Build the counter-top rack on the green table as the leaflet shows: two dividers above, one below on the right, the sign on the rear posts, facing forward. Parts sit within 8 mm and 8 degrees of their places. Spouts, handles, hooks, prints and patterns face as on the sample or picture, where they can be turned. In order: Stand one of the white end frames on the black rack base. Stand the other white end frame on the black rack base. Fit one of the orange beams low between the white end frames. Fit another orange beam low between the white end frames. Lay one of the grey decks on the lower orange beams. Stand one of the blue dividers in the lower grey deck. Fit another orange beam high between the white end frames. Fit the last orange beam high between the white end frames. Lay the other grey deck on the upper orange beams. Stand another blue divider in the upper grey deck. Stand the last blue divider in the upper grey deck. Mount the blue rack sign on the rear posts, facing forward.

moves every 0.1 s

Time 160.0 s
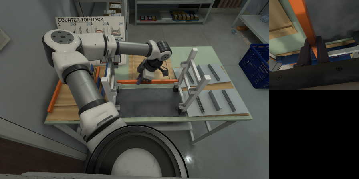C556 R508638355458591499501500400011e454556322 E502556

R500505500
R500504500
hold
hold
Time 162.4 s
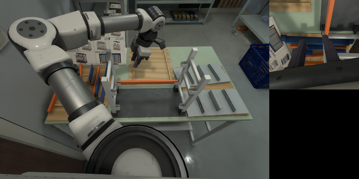C556 R502611367470595503525511404034e446544312 E502556

R470483532509485492500
R468485533509485492500
R467486534509485492500
R466488535509485492500
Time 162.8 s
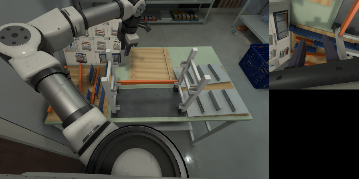C556 R489604380480598509547517413034e441545307 E502556

R465489535509485492500
R465490535509485492500
R464489536509485492500
R464489537509485492500
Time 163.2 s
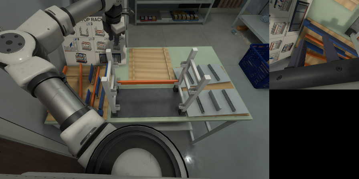C556 R475600395489598517566520428034e438547305 E502556

R465488536508486493500
R469488532507488494500
R476489526506491496500
R484491517504495498500
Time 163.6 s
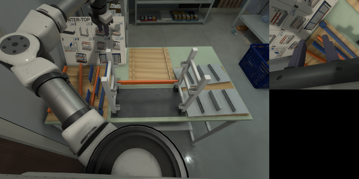C556 R462595408494597525579520442034e439549307 E502556

R491494510
R496496504
R499499501500500500500
hold
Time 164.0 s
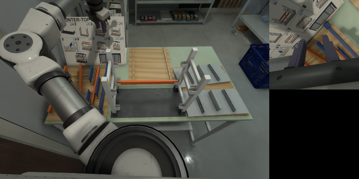C556 R460594410494596526580520444034e440549308 E502556

hold
B499499501
B496494505
B490486511
B484477517
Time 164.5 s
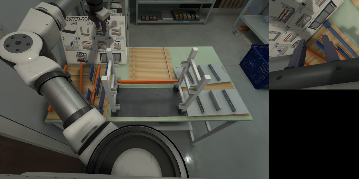C556 R460594410494596526581520444034e441549307 E502556

B479470522
B475464527
B472460531
B471458532
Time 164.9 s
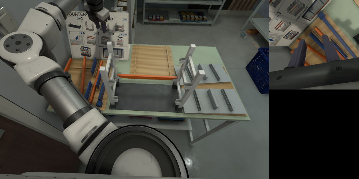C556 R460594410494596526581520444034e440549308 E502556

B471458532
B473460530
B476464527
B480471522
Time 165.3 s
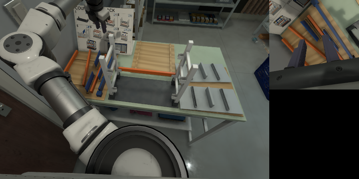C556 R460594410494596526580520444034e441549307 E502556

B484478517
B490486511
hold
hold
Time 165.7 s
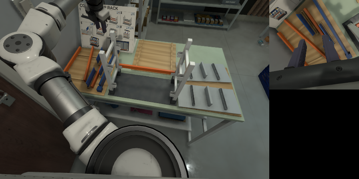C556 R460594410494596526580520444034e440549309 E502556

hold
hold
hold
hold
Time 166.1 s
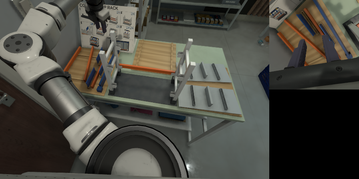C556 R460594410494596526580520444034e440549308 E502556

hold
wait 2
R496505501
R491511503501498499500
R483522506503494497500
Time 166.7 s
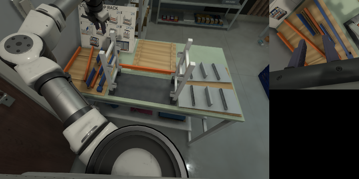C556 R458596411494596526581520445034e440551308 E502556

R477530508506490495500
R472536509507487493500
R471538510508486492500
R470540510509486492500
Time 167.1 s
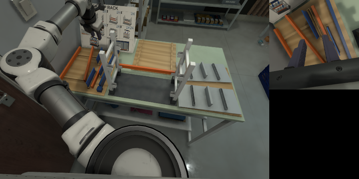C556 R448609414498594534590516461034e435560305 E502556

R470541510509486492500
R469541510509485492500
R469541510509485493500
R470542510508485493500
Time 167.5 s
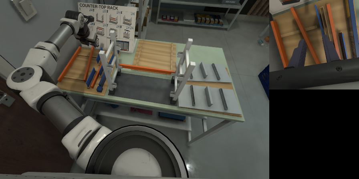C556 R436626418500590544598509482034e431572302 E502556

R471540510508486493500
R477537509507488493500
R483532507506491495500
R491523505504495497500
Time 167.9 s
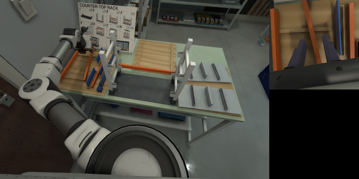C556 R427640422500586552600502498034e431582301 E502556

R496514504
R499506502500499500500
hold
R500500500
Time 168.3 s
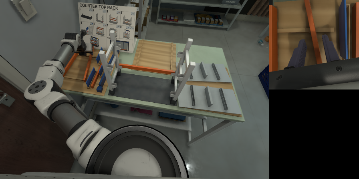C556 R425645423499584554600500502034e432585302 E502556

hold
hold
R500505501
R499511503
R499517506
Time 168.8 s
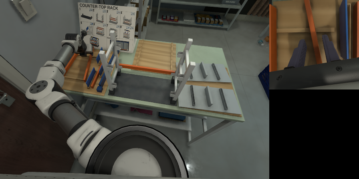C556 R425647423499584554600500502034e433586303 E502556

R500520507501500500500
R501518506
R499514504
R500509503
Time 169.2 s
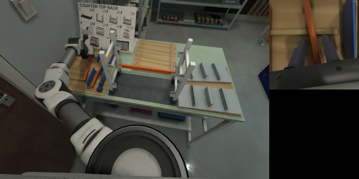C556 R425654426499584554600500501034e436589305 E502556

R500507501
hold
hold
R500500500500500500466
hold
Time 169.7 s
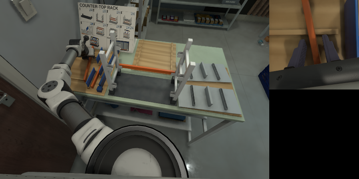C556 R425656426499584554600500501034e437590306 E502556

hold
hold
hold
hold
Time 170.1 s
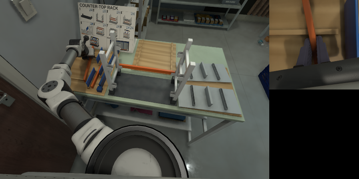C556 R425656426499584554600500501012e437591306 E502556

R500498500
R500492500
R499483500
R499467496500499500500
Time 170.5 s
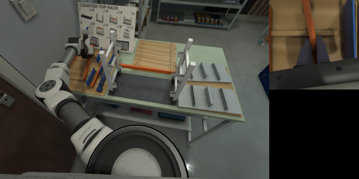C556 R425652426499584554600500502012e436589305 E502556

R499455490499498500500
R499447482499496500500
R499448474499495500500
R499451467500493500500
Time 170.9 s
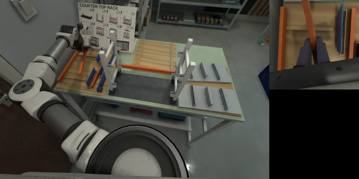C556 R424632418495584554600501508012e428578298 E502556

R500454463500492500500
R502457459499490499500
R504459457499490499500
R505462455499489500500
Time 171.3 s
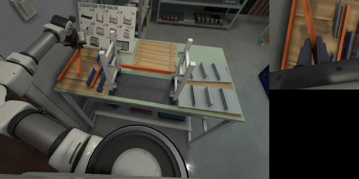C556 R425614402488584553598500521012e420566283 E502556

R507464453500488500500e489476462
R510467451500486499500
R512469450499485499500
R515473449499484499500
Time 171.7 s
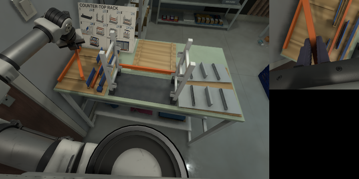C556 R429601382478584550592500540012e417556268 E502556

R519476449499484500500
R523479449499483500500
R527482450499482500500
R531486452499481499500
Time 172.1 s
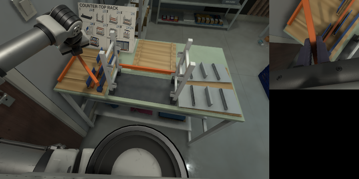C556 R438593362466584543579500561012e417546256 E502556

R535490454500481499500
R539496457499481499500e502495505
R543501461499481500500e502499518
R545506467499482500500
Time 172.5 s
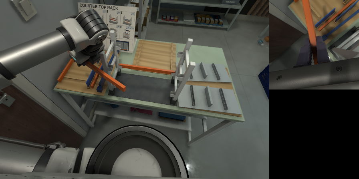C556 R454592345456584533561500579012e419542257 E502556

R546509472500483500500
R546514476500484499500
R547519481499484499500
R548524487499485499500
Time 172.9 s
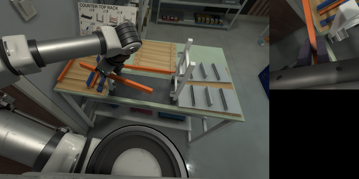C556 R470597337451584524544500590012e424536273 E502556

R548528491499487499500
R546533495500488499500
R543538500500489499500
R539542505500491499500e533515555
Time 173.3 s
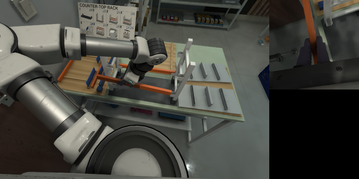C556 R490612335447584513525500597012e436538298 E502556

R534545509500493499500e532520548
R525543510500495499500
R516538511
R508527509500499499500
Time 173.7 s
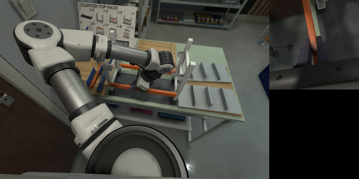C556 R499628338446584510519501598012e447546314 E502556

R504517506
R502508503
hold
hold
hold
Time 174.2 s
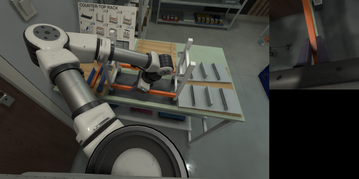C556 R500633340447584510519501598012e449549316 E502556

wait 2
R500499502
R500499504500500499500
R501499505
R501499505
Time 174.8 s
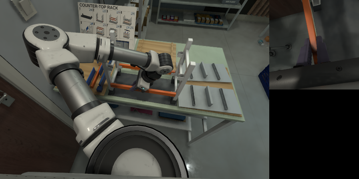C556 R500632341447584510519500598012e449549316 E502556

R502499505
R501499506
R501499506
R501499506
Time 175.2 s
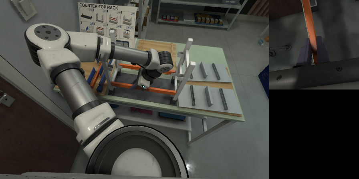C556 R500632344447584510519500598012e449549317 E502556

R502500505
R502501505
R501502505
R501503504
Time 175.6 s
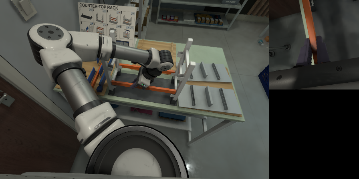C556 R501633346447584510519501598012e450550318 E502556

R500505502
R500505500
R500505500
R500505500
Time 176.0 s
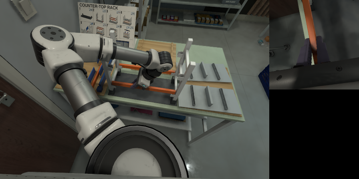C556 R501635346447584510519500598012e451551318 E502556

R500506500
R501505500
R501505500
R501505500
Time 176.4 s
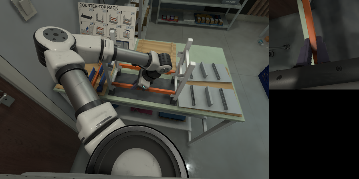C556 R501637346447584510519501598012e451553319 E502556

R500505500
R500504500
hold
hold
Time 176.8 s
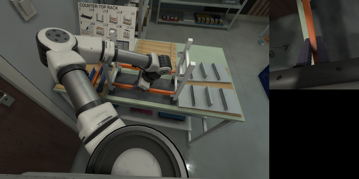C556 R501639346446584510519500598012e451554319 E502556

R500501500500500499512
hold
hold
hold
R501499500
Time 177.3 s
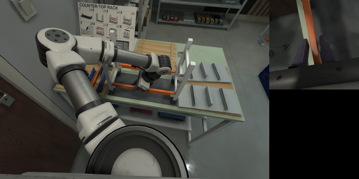C556 R501639346447584510519500598024e451554319 E502556

R502494499
R504488499
R505481499
R507477499500501500510
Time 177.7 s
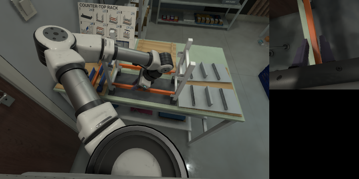C556 R502636346447584510519500598024e451551319 E502556

R511468501500504501500
R514461505500508501500
R517456509501513501500
R518456512501517501500
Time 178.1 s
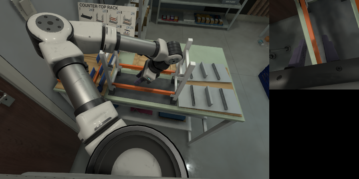C556 R507620348448584516529500596034e454543318 E502556

R519457513501520501500
R519459514501520501500
R518461513502520501500
R518462513502520501500
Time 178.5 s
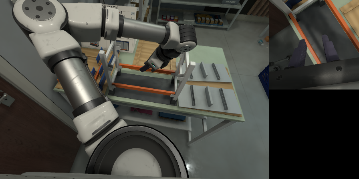C556 R515603353454583531554499584034e456534315 E502556

R517464512502520501500e498489493
R517464513501520501500e495500497
R517466512501520501500e493509501
R517466512502520501500e495505499
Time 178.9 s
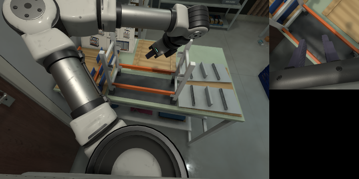C556 R521590357462582543573498568034e455532313 E502556

R516467511502517500500
R515468510501514500500
R512475507500509500500
R508484504
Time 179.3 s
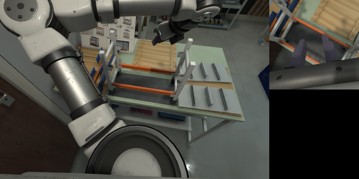C556 R527577361473581552587497550034e455531312 E502556

R504493502500501500500
hold
hold
hold
B500499500
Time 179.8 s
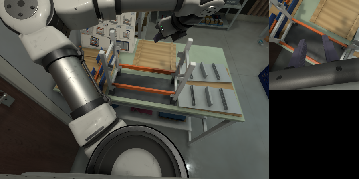C556 R529574362474581553588497548034e456530312 E502556

B499496501
B498492503
B497487505
B496482506
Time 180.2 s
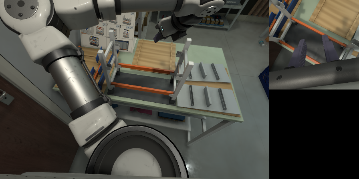C556 R529574362474581553588497548034e455530313 E502556

B495478507
B494474509
B494470510
B493467511
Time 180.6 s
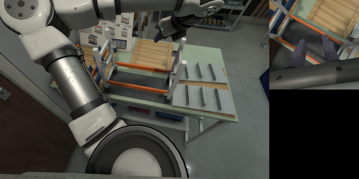C556 R529574362474581553588497548034e455530313 E502556

B492464512
B491461514
B491458515
B491456515
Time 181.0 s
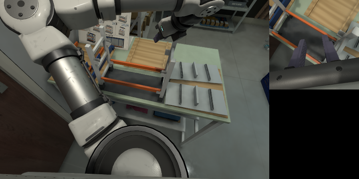C556 R529574362474581553588497548034e454530313 E502556

B490454515
R500500500 B490453516
B490453516
B490453516
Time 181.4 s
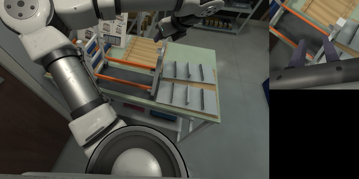C556 R529574362474581553588497548034e454530313 E502556

B490453516
B490453516
B490455516
B490456515
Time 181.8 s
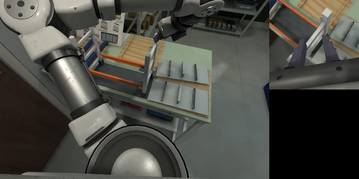C556 R529574362474581553588497548034e454530313 E502556

B491459514
B491461513
B492464512
B493466511
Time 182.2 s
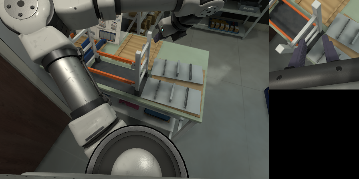C556 R529574362474581553588497548034e455530313 E502556

B494470510
B494474509
B495479508
B496483506
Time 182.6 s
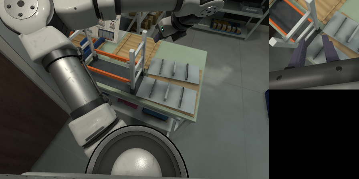C556 R529574362474581553588497548034e456530312 E502556

B497487504
B498491503
hold
hold
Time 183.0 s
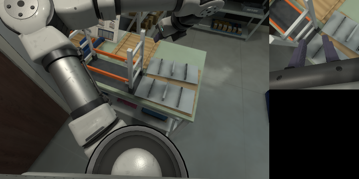C556 R529574362474581553588497548034e456530312 E502556

hold
E498494
E491477
E484458
